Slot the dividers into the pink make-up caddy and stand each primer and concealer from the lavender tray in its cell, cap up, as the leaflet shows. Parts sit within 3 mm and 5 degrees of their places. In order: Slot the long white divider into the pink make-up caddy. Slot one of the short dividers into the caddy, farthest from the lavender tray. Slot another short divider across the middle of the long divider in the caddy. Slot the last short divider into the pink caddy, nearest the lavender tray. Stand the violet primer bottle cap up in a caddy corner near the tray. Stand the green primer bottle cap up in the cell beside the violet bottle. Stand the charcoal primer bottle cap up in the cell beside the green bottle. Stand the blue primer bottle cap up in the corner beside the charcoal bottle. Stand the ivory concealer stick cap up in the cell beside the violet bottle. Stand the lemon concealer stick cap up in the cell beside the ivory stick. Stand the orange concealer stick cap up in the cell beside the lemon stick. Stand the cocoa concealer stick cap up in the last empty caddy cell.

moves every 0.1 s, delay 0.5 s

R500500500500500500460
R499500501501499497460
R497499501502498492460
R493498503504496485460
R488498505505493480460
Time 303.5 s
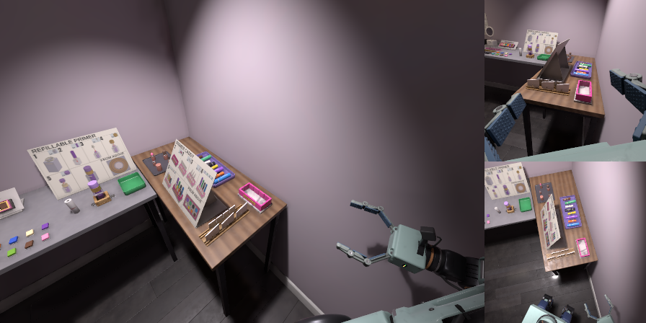C536 R580623334421511560554466577138e601540264 E495535

R485498508505491476460
R482498509505490473460
R480498509504488472460
R479498509504486473460
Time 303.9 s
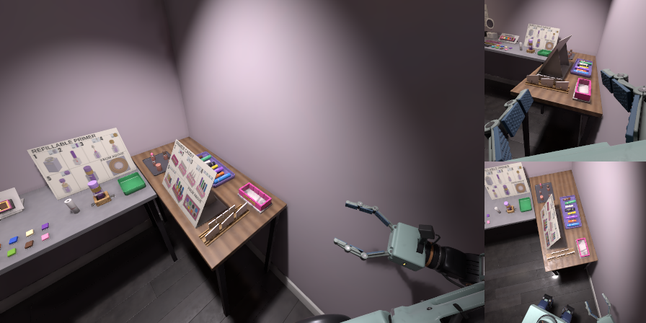C536 R579623334421516559549460577111e599539264 E495535

R478499510503485474500
R478499510503484474500
R476499510502483474500
R476499511502482475500
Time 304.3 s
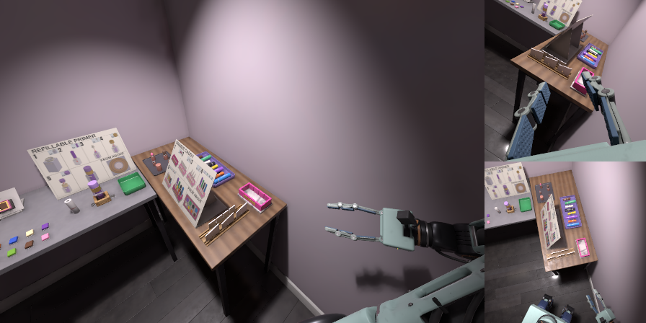C536 R572622337424541550518441578053e586527267 E495535

R475500511502480476500
R474501511501479477500
R474501511501479479500
R474501512501478481500
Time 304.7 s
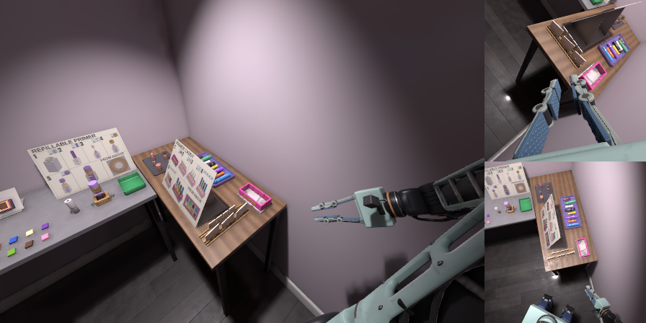C536 R563622342436568535475438575020e567516270 E495535

R472502512501476482500
R471503512500475482500
R470504512500474484500
R470505512500473486500
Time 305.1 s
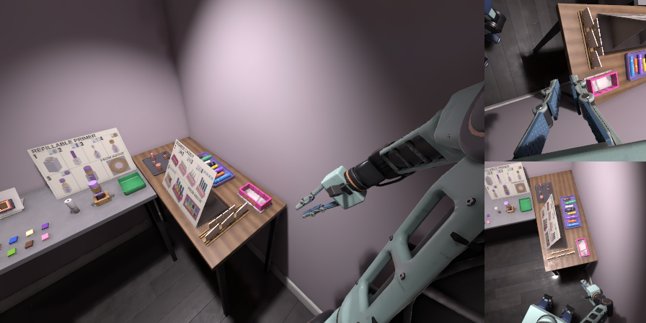C536 R552622347456588520434454559020e550511270 E495535

R470505512500473487500e503505518
R469505512500472488500e504506521
R470505512500472489500
R469506512500471490500
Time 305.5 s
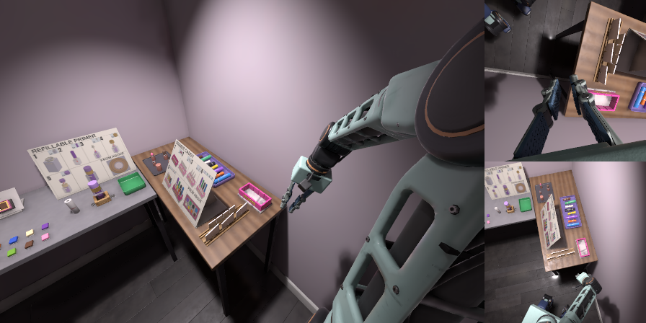C536 R540623352477597507407476528020e544510272 E495535

R469507512499471491500
R470507511499471492500
R470508512499471492500
R469509511498471492500
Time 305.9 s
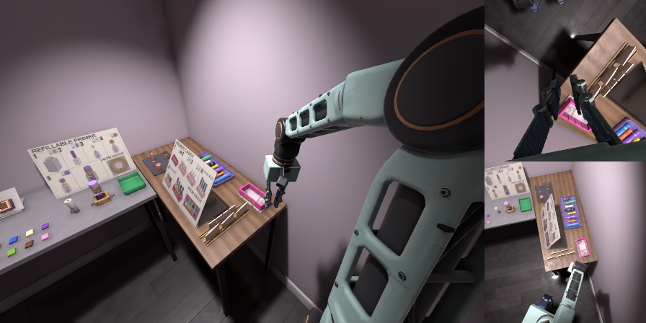C536 R527625358495600500401496486020e544512281 E495535

R469509512498471493500
R470509512498470493500e489516528
R472510511499471493500e487517527
R472512511499471492500
